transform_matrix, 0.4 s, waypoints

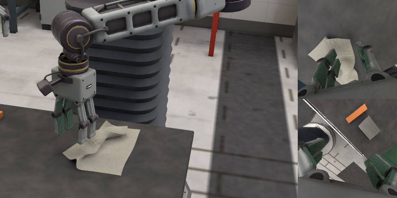R 487 -269 187, 0 0 -100, 47 -88 0, 112. L 651 29 58, 1 2 -100, -38 -92 -2, 52. Camera 1568 323 650, -87 -12 -47, -17 98 6
right matrix: 0.882 0.471 -0.003 0.487 0.471 -0.882 0.001 -0.269 -0.002 -0.003 -1.000 0.187; gripper: 0.112
left matrix: 0.925 -0.380 0.012 0.651 -0.380 -0.925 0.016 0.029 0.004 -0.020 -1.000 0.058; gripper: 0.052

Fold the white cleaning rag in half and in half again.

left matrix: 0.927 -0.374 0.009 0.659 -0.374 -0.927 0.033 0.034 -0.004 -0.034 -0.999 0.020; gripper: 0.049
